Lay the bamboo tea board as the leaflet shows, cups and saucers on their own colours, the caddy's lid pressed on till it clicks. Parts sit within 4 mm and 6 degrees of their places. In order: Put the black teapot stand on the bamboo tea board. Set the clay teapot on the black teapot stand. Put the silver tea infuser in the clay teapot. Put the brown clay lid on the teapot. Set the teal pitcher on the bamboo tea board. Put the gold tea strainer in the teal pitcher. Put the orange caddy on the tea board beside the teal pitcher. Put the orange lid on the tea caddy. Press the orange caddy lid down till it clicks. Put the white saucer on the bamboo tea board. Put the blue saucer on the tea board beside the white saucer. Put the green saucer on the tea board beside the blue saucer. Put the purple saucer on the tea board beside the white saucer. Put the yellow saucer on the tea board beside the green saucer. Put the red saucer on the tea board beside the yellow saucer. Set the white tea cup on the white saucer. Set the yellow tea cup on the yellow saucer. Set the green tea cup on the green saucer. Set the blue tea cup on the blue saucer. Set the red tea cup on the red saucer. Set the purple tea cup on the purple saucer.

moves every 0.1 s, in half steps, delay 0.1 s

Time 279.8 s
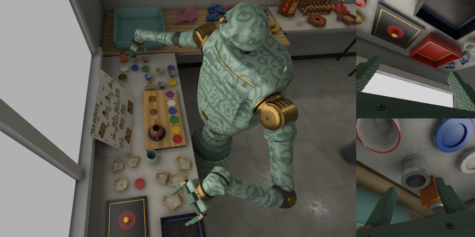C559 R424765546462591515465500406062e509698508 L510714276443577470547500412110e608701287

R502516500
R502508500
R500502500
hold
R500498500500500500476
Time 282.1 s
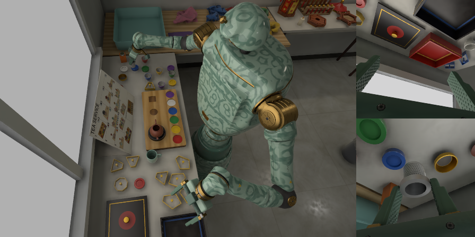C559 R429751510460591512473500404047e522704508 L510714276443577470547500412110e608701287

R537486389498492498500
R539488389500492498500
R539488389500492500500
R541488390498492500500e505524475
R541488390498492500500e500526469
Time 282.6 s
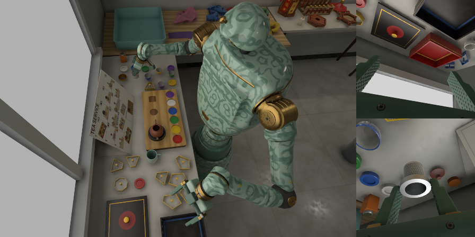C559 R439747482460591509479501402047e527709505 L510714276443577470547500412110e608701287

R541490390498492498500e495526466
R543492390498490498500e491528462
R543492390498490500500
R543492390498492500500
R543492390500492500500
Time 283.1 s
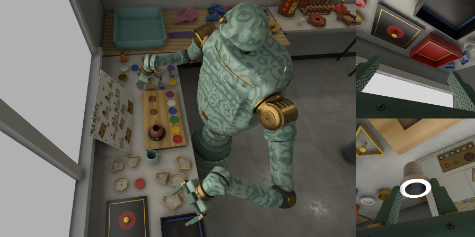C559 R451744453459591506487500401047e527716495 L510714276443577470547500412110e608701287

R544492393500492498500
R544492393498492498500
R544494393498492500500
R546494393500494500500
R546494393500494500500e513520405
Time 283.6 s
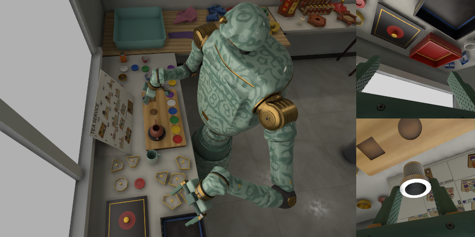C559 R463742422459591503494501400047e527727469 L510714276443577470547500412110e608701287

R546494393e515514407
R546496395e516508409
R545500397e517504416
R542504402e513498427
R534508421e506496448
